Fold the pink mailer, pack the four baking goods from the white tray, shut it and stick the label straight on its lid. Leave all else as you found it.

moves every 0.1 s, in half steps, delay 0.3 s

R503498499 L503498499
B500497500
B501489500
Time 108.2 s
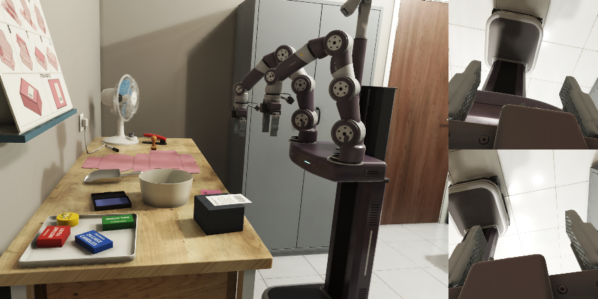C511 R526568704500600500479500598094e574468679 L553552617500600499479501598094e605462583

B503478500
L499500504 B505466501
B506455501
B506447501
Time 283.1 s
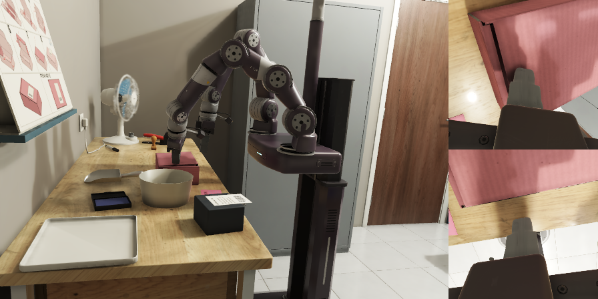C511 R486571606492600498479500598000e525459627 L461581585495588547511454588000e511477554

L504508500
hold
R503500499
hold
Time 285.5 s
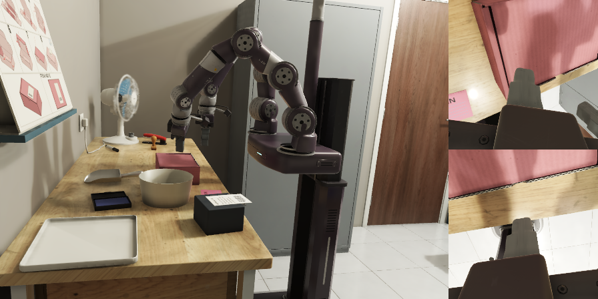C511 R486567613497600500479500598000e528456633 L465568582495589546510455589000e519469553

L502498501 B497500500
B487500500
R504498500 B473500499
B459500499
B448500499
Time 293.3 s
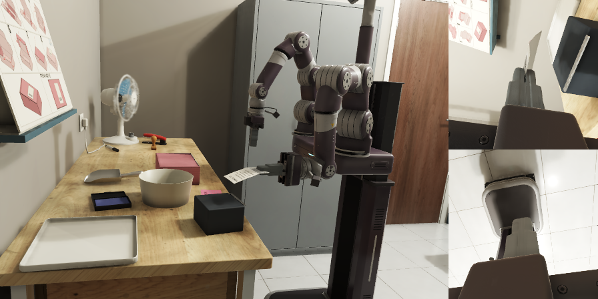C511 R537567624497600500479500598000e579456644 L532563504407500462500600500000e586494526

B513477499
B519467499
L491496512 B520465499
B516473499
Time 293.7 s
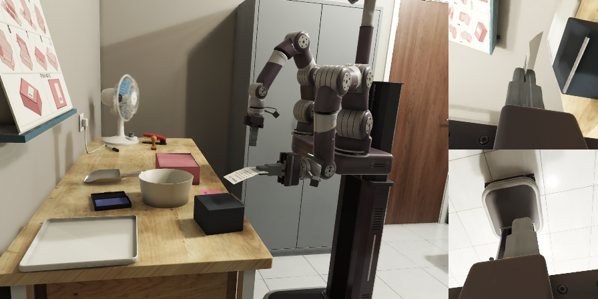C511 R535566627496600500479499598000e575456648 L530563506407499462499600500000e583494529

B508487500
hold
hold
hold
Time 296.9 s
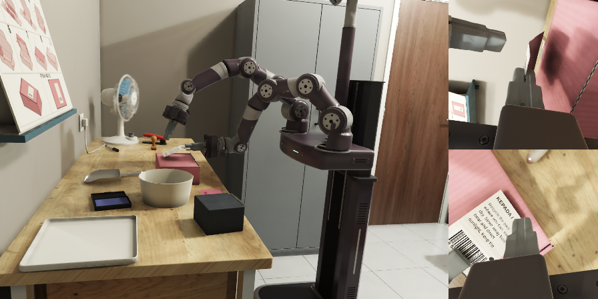C511 R446562611467590473406470515000e527485647 L466572616403506475506600502000e552507611

hold
L500500496
R501498498 L500500494
R501496498 L500498496
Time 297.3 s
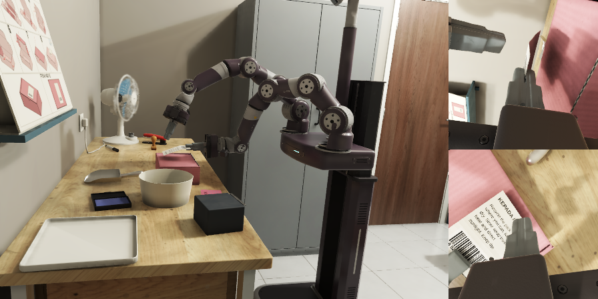C511 R446562611466590473406469515000e527485647 L467571616403506476506600502000e552507611

hold
L501498498
hold
R503500497499502497500 L504502500501500498500
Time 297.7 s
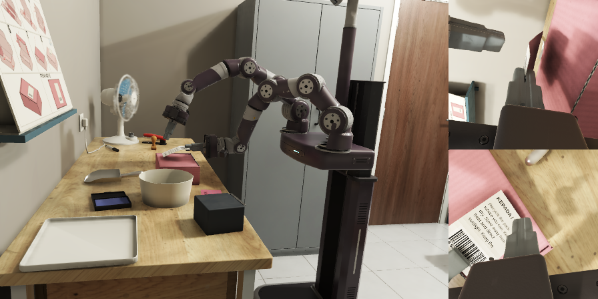C511 R446562611466590473406469515000e527485647 L466572615403506476506600502000e552507611

R504512491488512491500 L508514501502500494500
R502524484475520486500 L512526502504500489500
R501530481468526483500 L510528502502500488500
R502528479467526481500 L504522500502500490500
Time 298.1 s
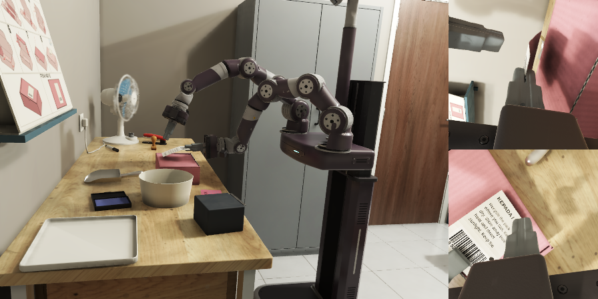C511 R446563610468590471406472519000e526486647 L467573615403508476508600502000e552507611

R502528479467526481500 L503510499
R501528481470524484500 L503502499
R502536488480516490500
R504542495
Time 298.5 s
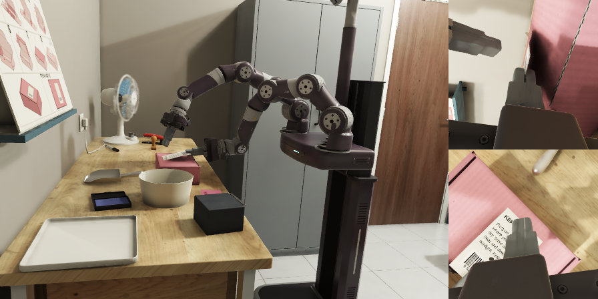C511 R446568607472586458408489538000e523490648 L468578615404515476515599503000e552508611

R503536497498502499500
R503526499
R503520499
R503516499
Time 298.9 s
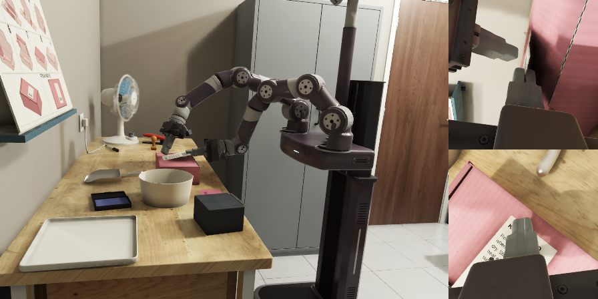C511 R445577605473583450412500547000e520496649 L468578615404515476515599503000e552508611

R503514499
hold
hold
L504498500500500500516
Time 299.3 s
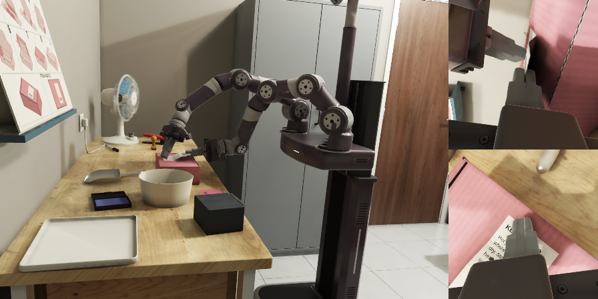C511 R445579605473582450412500548000e519498649 L468578615404516476515599504000e551508611

hold
hold
hold
R503510499 L506498500
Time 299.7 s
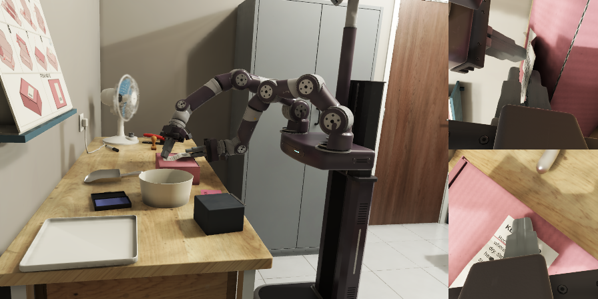C511 R445579605473582450412500548000e519499649 L468578615404516476515599504016e552508611

R503508499 L519496505
R503506499 L529496507
L531498508
R504496500 L537492488
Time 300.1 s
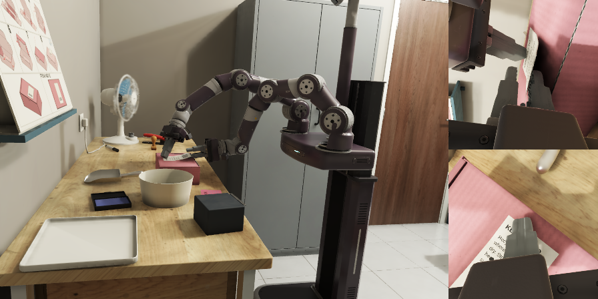C511 R445579605473582450412500548000e519499649 L469578616404516476515599504016e552508611

R508478501 L544480457
R524466505 L542472428
R550470510 L533470414
R556492511 L522474408
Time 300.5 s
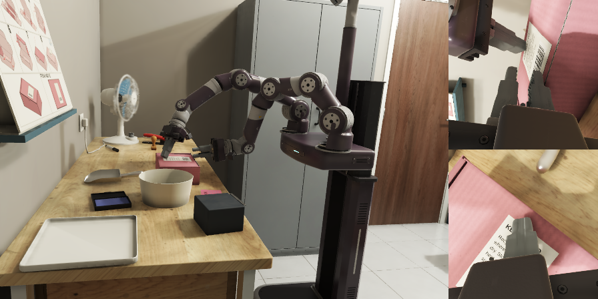C511 R445579605473583450412500548000e519498649 L476577615404516477515599504016e555505613

R538516508 L517476406
R516530504 L512478406
R504528500 L512478406
R503518499 L511482427
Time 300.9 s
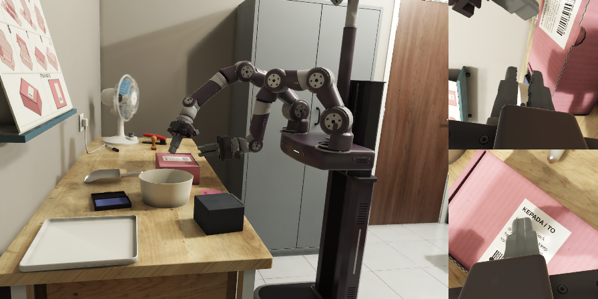C511 R454576607473582450412500548000e525489650 L482571595404516477515599504016e556495600

L510490463
R506494500 L504496491
R510476502
R524462505
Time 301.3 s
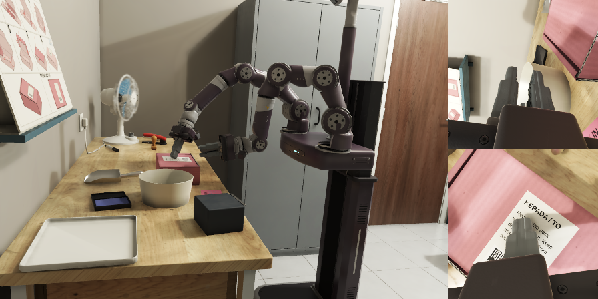C511 R454580607472582450412500548000e524491650 L484568581404516477515599504016e556491589

R549464512
R555488512
R537520510
R516536504
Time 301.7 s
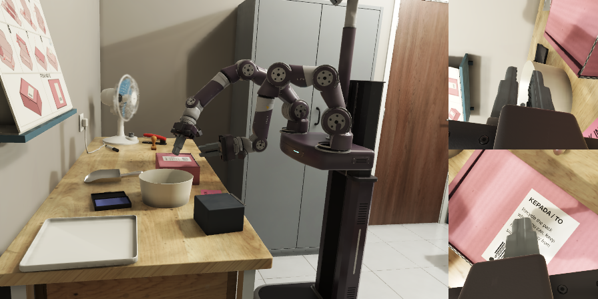C511 R458575607473582450412500548000e526488650 L483568580404516476515599504016e556491589

R504534501
R503520499
hold
hold
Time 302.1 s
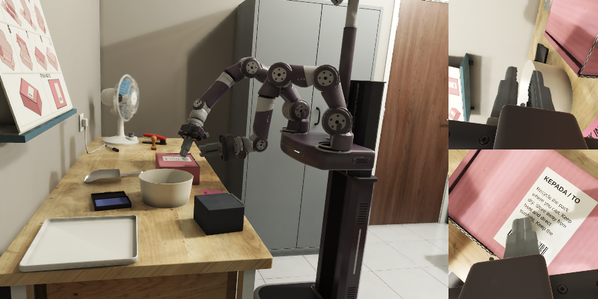C511 R464580609473583450412500548000e529486651 L483568581404516476515599504016e556491589

hold
hold
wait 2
L504498501
hold
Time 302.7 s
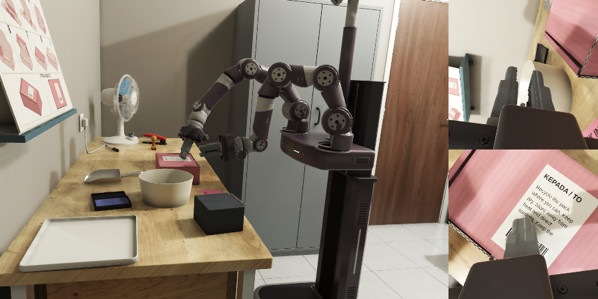C511 R464580609473582450412500548000e529486651 L483568581404516476515599504016e556491590

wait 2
R505468508501500498540
R511434521
R519426546
R529446569
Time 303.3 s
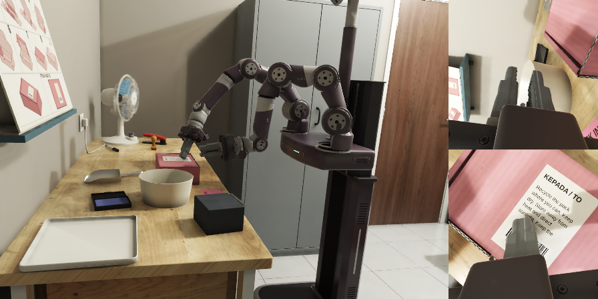C511 R464580609473582450412500548002e530485652 L484568581404516476515599504016e556491590

R534456584
R534460586 L502498501
R534460586
R532464579
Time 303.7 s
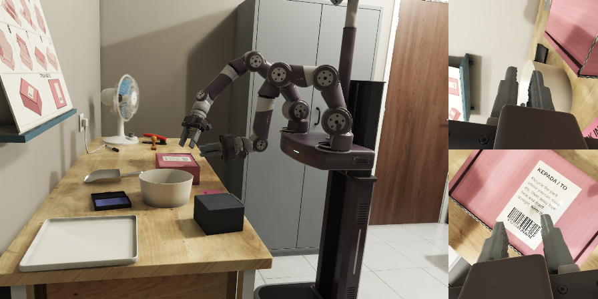C511 R468567620473582450412500548040e537475659 L484568581404516476515599504016e556491590

R523476552
hold
hold
hold
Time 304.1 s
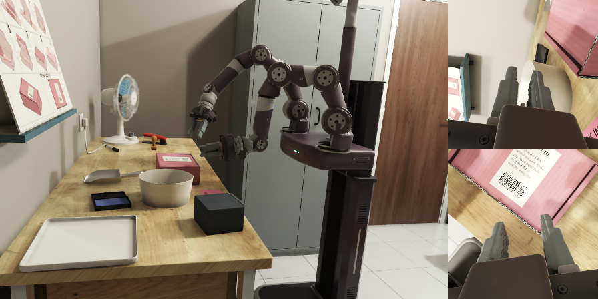C511 R474560636473582450412500548040e544469667 L484568581404516476515599504016e556491590

hold
hold
R506496502
R506496502
